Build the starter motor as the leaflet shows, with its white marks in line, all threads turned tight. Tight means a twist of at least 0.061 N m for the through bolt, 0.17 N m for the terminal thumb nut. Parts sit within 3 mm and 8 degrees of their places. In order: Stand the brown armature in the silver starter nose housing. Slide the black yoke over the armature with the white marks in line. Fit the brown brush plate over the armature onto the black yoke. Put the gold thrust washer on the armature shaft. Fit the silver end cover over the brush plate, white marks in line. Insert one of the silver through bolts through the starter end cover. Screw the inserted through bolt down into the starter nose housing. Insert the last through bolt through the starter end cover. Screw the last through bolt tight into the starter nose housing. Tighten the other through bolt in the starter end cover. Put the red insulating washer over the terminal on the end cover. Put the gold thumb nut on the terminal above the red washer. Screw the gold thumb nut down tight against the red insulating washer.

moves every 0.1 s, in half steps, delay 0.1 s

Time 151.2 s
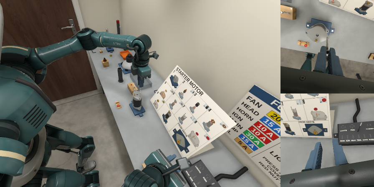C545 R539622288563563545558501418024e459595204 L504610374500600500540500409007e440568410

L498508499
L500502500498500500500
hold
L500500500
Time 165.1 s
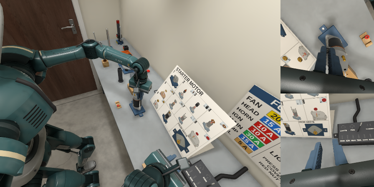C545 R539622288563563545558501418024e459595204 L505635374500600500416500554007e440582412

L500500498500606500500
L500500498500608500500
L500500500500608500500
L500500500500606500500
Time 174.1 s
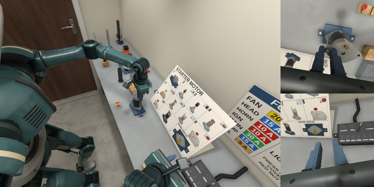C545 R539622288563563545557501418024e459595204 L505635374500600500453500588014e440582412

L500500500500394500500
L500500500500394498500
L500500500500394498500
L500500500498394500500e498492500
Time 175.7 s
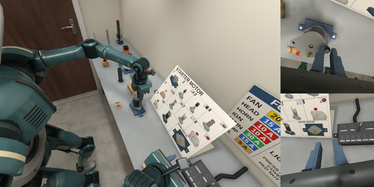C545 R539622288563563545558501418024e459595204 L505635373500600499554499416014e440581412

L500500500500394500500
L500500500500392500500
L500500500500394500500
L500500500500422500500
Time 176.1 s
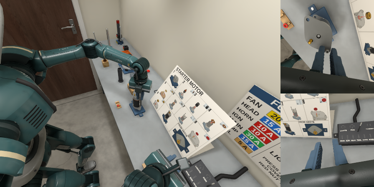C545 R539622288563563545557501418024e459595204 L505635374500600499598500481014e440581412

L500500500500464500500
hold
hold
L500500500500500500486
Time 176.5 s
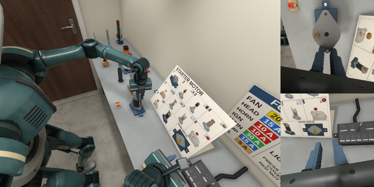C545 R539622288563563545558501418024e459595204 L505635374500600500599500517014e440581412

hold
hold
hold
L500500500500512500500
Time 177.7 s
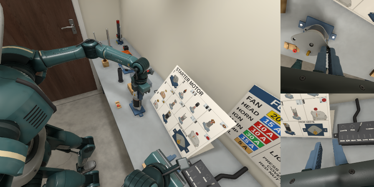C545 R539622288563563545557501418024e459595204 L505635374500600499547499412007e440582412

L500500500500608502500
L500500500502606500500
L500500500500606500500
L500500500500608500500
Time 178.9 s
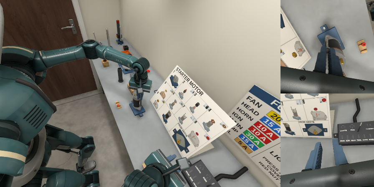C545 R539622288563563545557501418024e459595204 L505635374500600500407500536007e440582412

L500500500500608500500
L500500500500606500500
L500500500500606500500
L500500500500606500500
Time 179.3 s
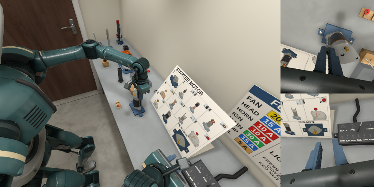C545 R539622288563563545558501418024e459595204 L505635374500600499461501592007e440582412

L500500500502608500500
L500500500502598500500
L500500500500558500500
hold
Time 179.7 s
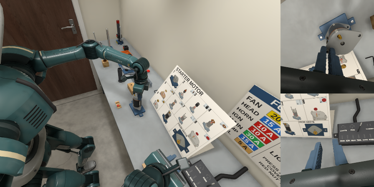C545 R539622288563563545558501418024e459595204 L505635374500600499532501595007e440583412

hold
L500500500500500500510
L500500500500500500507
hold
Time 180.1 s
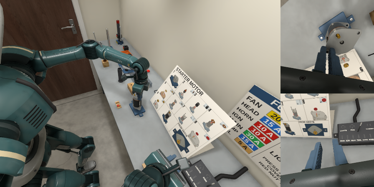C545 R539622288563563545557501418024e459595204 L505635374500600499535501594012e440583412

hold
hold
L500500500500472500500
L500500500500428500500
L500500500500402500500
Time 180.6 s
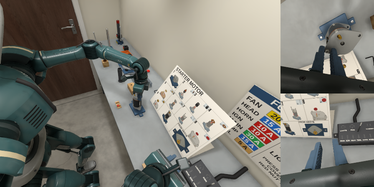C545 R539622288563563545557501418024e459595204 L505635374500600499520501598014e440583412

L500500498500394500500
L500500500500394500500
L500500500498394500500
L500500500498392500500
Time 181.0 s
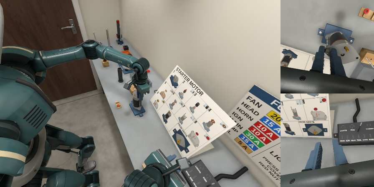C545 R539622288563563545557501418024e459595204 L505635374500600500445500583014e440583412

L500500500500392500500
L500500500500394500500
L500500500500394500500
L500500500500394500500e498490500
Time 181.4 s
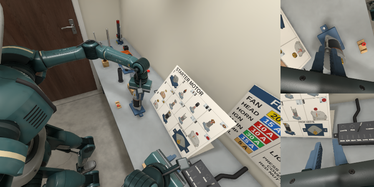C545 R539622288563563545557501418024e459595204 L505635374500600499402500517014e440583412

L500500500500394498500
L500498500500394498500
L500500502500392500500
L500500500498392500500
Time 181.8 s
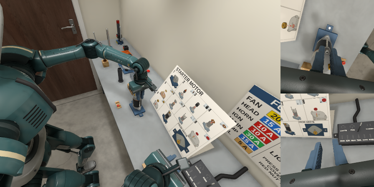C545 R539622288563563545557501418024e459595204 L505635374500600500419500441014e440581412

L500500500500394500500
L500500500500394500500
L500500500500394500500
L500500500500392500500
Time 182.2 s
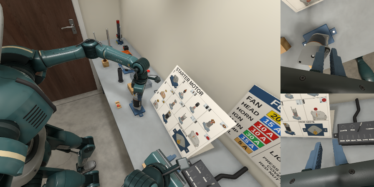C545 R539622288563563545557501418024e459595204 L505635373500600499486499401014e440581412

L500500500500392500500
L500498500500394498500
L500498500500394498500
L500500500498392500500
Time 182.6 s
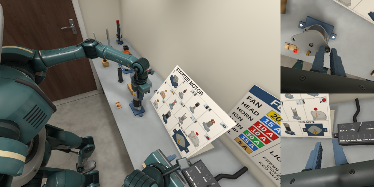C545 R539622288563563545558501418024e459595204 L505635374500600500562500422014e440581412

L500500500498392500500
L500500500500394500500
L500500500500394500500
L500500500500422500500
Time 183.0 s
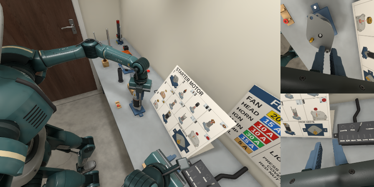C545 R539622288563563545557501418024e459595204 L505634374500600499600500491014e440581412

L500500500500464500500
hold
hold
L500500500500502500486
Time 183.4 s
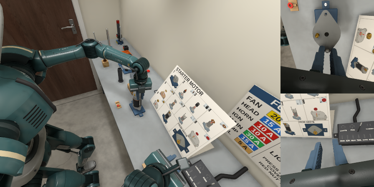C545 R539622288563563545557501418024e459595204 L505635374500600500599500517014e440581412

hold
hold
hold
L500500500500510500500
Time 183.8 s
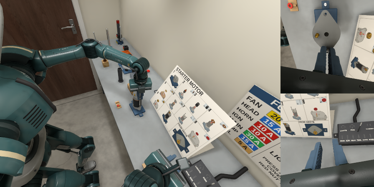C545 R539622288563563545557501418024e459595204 L505634374500600500599500516007e440581412

L500500500500548500500
L500500500500586500500
L500500500500604500500
L500500500500606502500
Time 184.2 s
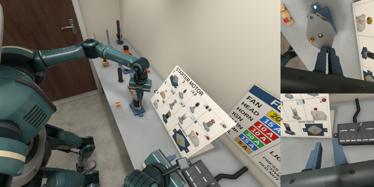C545 R539622288563563545558501418024e459595204 L505635374500600499596500472007e440581412

L500500500502606501500
L500500500502608500500
L500500500500608500500
L500500500500606500500
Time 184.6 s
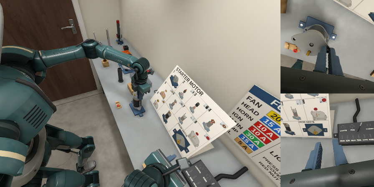C545 R539622288563563545557501418024e459595204 L505635374500600500546500411007e440582412

L500500500500606500500
L500500500500606500500
L500500500500606500500
L500500500500608500500
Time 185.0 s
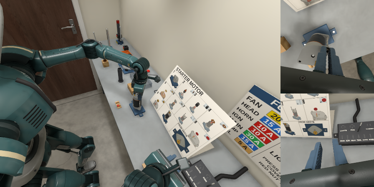C545 R539622288563563545557501418024e459595204 L505635374500600499468499405007e440582412

L500500500500608500500
L500500500502606500500
L500500500502606500500
L500500500500608500500
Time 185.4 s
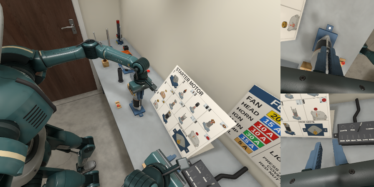C545 R539622288563563545557501418024e459595204 L505635374500600499410500457007e440582412

L500500500500608500500
L500500500500606500500
L500500500500606500500
L500500500502606500500
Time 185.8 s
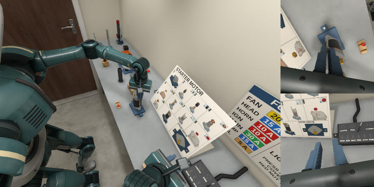C545 R539622288563563545558501418024e459595204 L505635374500600499407500536007e440582412

L500500500502606500500
L500500500502606500500
L500500500500608502500
L500500500500608502500
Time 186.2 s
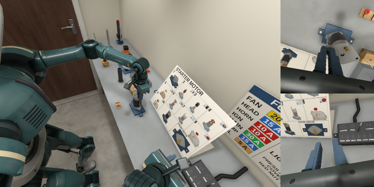C545 R539622288563563545558501418024e459595204 L505635374500600499461501592007e440582412

L500500500502606500500
L500500500502596500500
L500500500500558500500
L500500500500520500500
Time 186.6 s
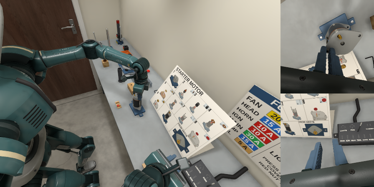C545 R539622288563563545558501418024e459595204 L505635374500600499532501595007e440582412

hold
hold
L500500500500500500510
L500500500500500500507
hold
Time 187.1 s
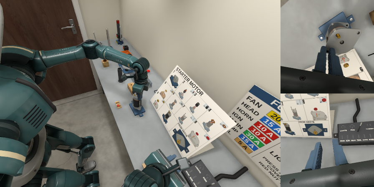C545 R539622288563563545557501418024e459595204 L505635374500600499535501593009e440582412

hold
L500500500500490500500
L500500500500454500500
L500500500500418500500
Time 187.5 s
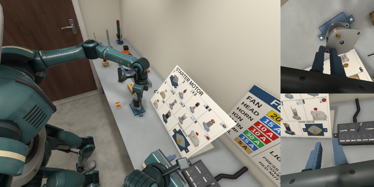C545 R539622288563563545557501418024e459595204 L505635374500600499533501594014e440582412

L500500500500402500500
L500500500500398500500
L500500500500398500500
L500500500498400500500
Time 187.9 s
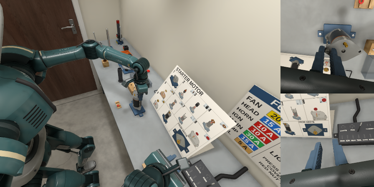C545 R539622288563563545557501418024e459595204 L505635374500600500466500594014e440582412

L500500500498400499500
L500500500500398500500
L500500500500398500500
L500500500500400500500
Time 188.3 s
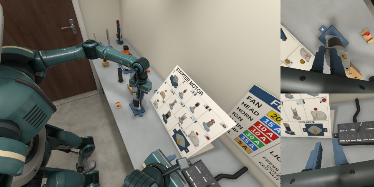C545 R539622288563563545558501418024e459595204 L505635374500600499410500544014e440583412

L500500500500400500500
L500500500500398500500
L500500500500398500500e498490500
L500500500500400498500
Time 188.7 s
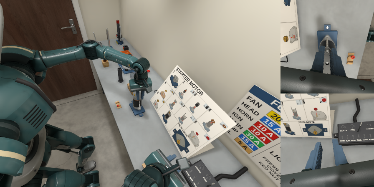C545 R539622288563563545557501418024e459595204 L505635374499600500405499470014e440583412

L500498500500400498500
L500500500500400500500
L500500500498398500500
L500500500500398500500
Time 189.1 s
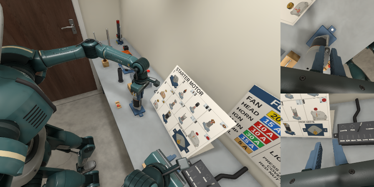C545 R539622288563563545558501418024e459595204 L505635374500600500451500413014e440581412

L500500500500400500500
L500500500500400500500
L500500500500398500500
L500500500500408500500
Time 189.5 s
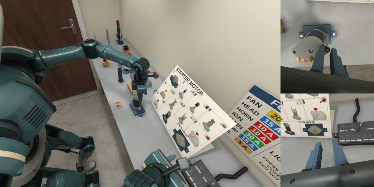C545 R539622288563563545557501418024e459595204 L505635373500600499525500403014e440581412

L500498500500446500500
L500500500500482500500
L500500500
hold
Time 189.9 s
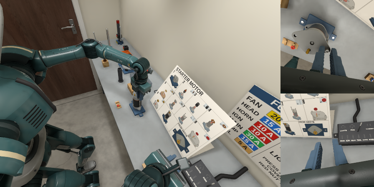C545 R539622288563563545557501418024e459595204 L505635374500600500564500423014e440581412

L500500500500502500486
hold
hold
hold
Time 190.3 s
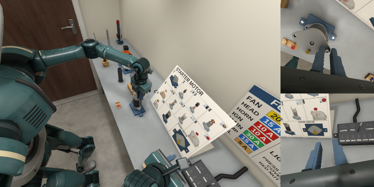C545 R539622288563563545557501418024e459595204 L505635374500600500563500423014e440581412

hold
hold
L500500500500510500500
L500500500500548500500
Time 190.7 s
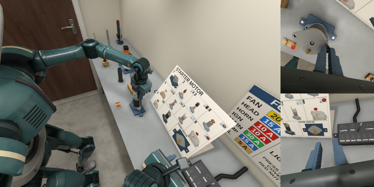C545 R539622288563563545558501418024e459595204 L505635374499600500563500422007e440581412

L500500500500588500500
L500500500500604500500
L500500500500606500500
L500500500500608500500
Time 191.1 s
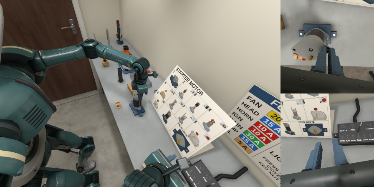C545 R539622288563563545558501418024e459595204 L505635374500600500513500401006e440581412

L500500500500608500500
L500500500500606500500
L500500500500606500500
L500500500500608500500
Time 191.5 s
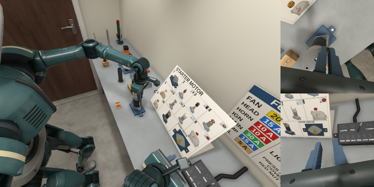C545 R539622288563563545557501418024e459595204 L505635374500600499438499422006e440582412

L500500500502608500500
L500500500502608500500
L500500500500608500500
L500500500500606500500
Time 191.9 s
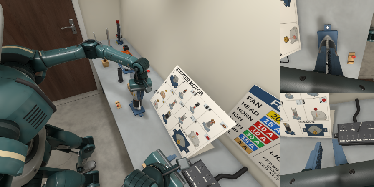C545 R539622288563563545557501418024e459595204 L505635374500600500400500492006e440582412

L500500500500606500500
L500500500500608502500
L500500500502598501500
L500500500500558500500
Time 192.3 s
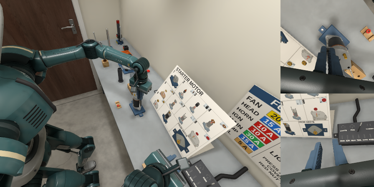C545 R539622288563563545557501418024e459595204 L505635374500600499425500566006e440582412

hold
L500500500500502500500
hold
L500500500500500500510
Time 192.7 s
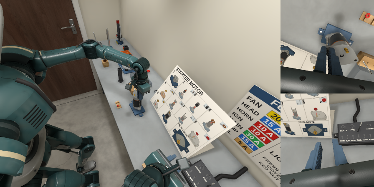C545 R539622288563563545558501418024e459595204 L505635374500600499444500583006e440582412

L500500500500500500508
hold
hold
hold
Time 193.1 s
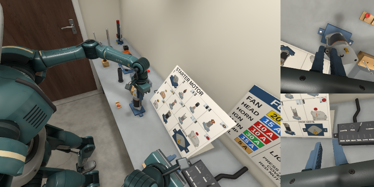C545 R539622288563563545557501418024e459595204 L505635374500600499445500583014e440582412

hold
L500474500500500500506
L501452504500496500500
L497462521500472500500
L492488543500446500500
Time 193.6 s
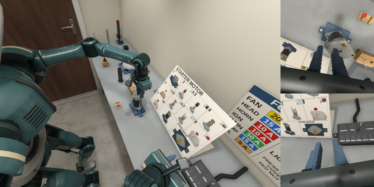C545 R539622288563563545557501418024e459595204 L505628374500600499441500581020e440580412

L489502563502424500500
L485506572502410501500
L484508576500404502500
L485512578500402500500
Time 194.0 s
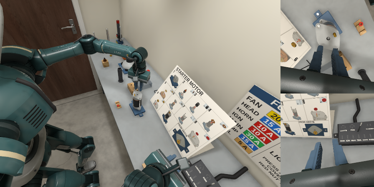C545 R539622288563563545558501418024e459595204 L502629388499600500406499534020e435579419

L485516578502400500500
L484518576502402500500
L486520576502404500500
L485522572502408501500
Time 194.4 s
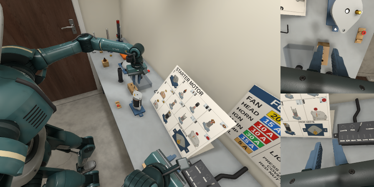C545 R539622288563563545558501418024e459595204 L499632405499600500408499461020e429581427

L488518559500422502500
L492514543500442500500
L496508524502470500500
L498504507502490500500
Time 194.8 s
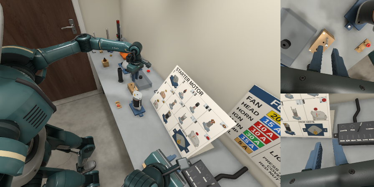C545 R539622288563563545557501418024e459595204 L497636417498600500440498420020e425583431

L500500500
hold
L500504500
L500520498496502501500
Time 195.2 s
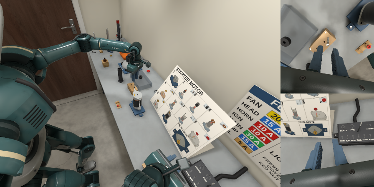C545 R539622288563563545557501418024e459595204 L497636417498600500441499419020e424583431

L499538496494502501500
L499540496
L498532499
L498518500
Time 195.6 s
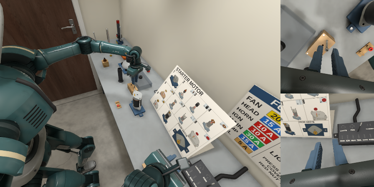C545 R539622288563563545558501418024e459595204 L496643416497600498441496420020e424586431

L500506500
hold
hold
L500500500500500500480
hold
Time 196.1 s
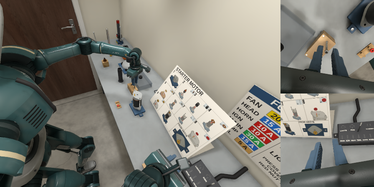C545 R539622288563563545558501418024e459595204 L496645416497600498441497420020e424587431

hold
hold
L500496500
L500476502
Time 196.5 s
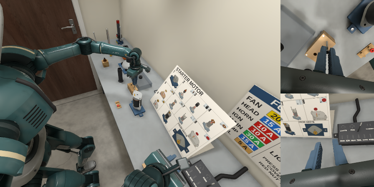C545 R539622288563563545558501418024e459595204 L496645416497600498441497420007e424587431

L502452501
L502438501
L501438498500496500500e505462497
L500450485500472500500e501472498
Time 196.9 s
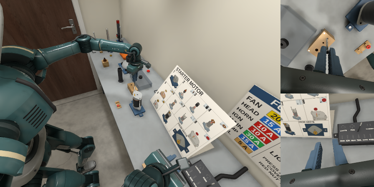C545 R539622288563563545557501418024e459595204 L497636417497600498441497420007e424583431

L499466473500444500500e501484498
L497470464502422500500e501486498
L496466458502408500500e505478495
L495462454502404500500e501480496
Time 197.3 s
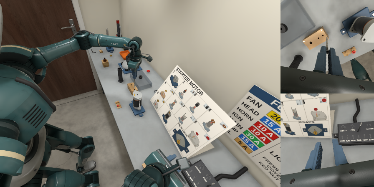C545 R539621288563563545557501418024e459595204 L496627412498600498474497403007e425578431

L495462454500404500500e504480493
L495462456500402500500
L493464456502402500500
L495462456502404500500
